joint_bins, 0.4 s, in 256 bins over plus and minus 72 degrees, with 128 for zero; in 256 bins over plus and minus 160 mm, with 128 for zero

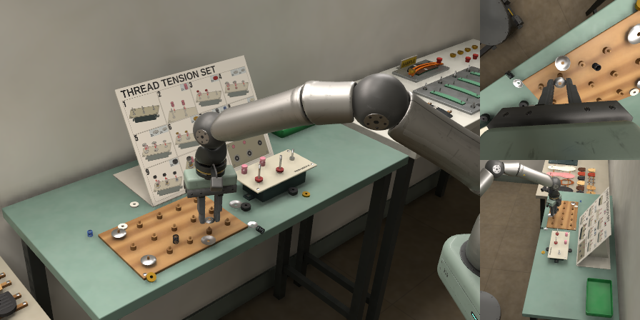R joints 1 53 -32 74 29 61 46, 641 -208 904, 0 -1 -100, 99 14 0, 24. Torso joints 517. Base. Camera 745 866 1685, -13 -85 -50, -99 13 4

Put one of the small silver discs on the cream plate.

133 117 127 134 123 132 116 44 128 128 128 128
